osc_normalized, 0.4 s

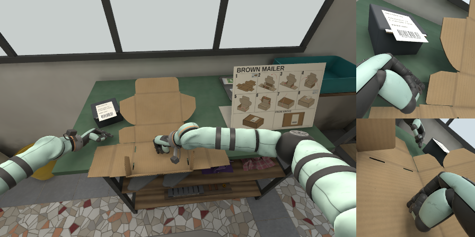R 465 29 853, -2 20 -98, 64 76 14, 0, tips 18 37 68, 14 41 105, 5 36 63. L 546 233 881, 4 -91 -42, -95 -17 27, 0, tips 18 -37 67, 15 -39 104, 5 -37 63. Base. Head -6 41. Camera 118 -9 1412, 69 -8 -72, -11 -99 1

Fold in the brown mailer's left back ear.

[0.000, 0.000, 0.000, 0.000, 0.000, 0.000, 1.00, 0.000, 0.000, 0.000, 0.000, 0.000, 0.000, 0.000, 0.000, 0.000, 0.139, -0.194, -0.078, -0.045, 0.210, 0.084, 1.00, 0.000, 0.000, 0.000, 0.000, 0.000, 0.000, 0.000, 0.000, 0.000, 0.000, 0.000, 0.000, 0.000, 0.000]
